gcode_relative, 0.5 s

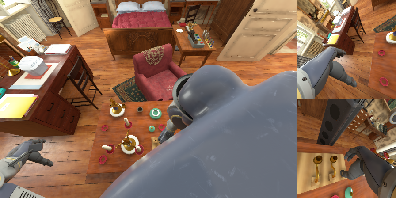R 79 -212 142, 0 0 -100, -25 97 0, 40, tips 15 19 125, 24 75 125, 6 74 125, -10 40 66, -22 39 60. L 420 240 386, 0 0 -100, -100 0 0, 96, tips 15 12 123, 21 -106 124, 4 -106 125, -13 -107 122, -28 -104 102. Base. Head -45 57. Camera 80 -49 871, 38 -38 -84, -71 -71 0

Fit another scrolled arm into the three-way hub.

T1 G91 G1 X-32.1 Y7.9 Z-24.6 A-0.2 B0.1 C15.2 S40.4
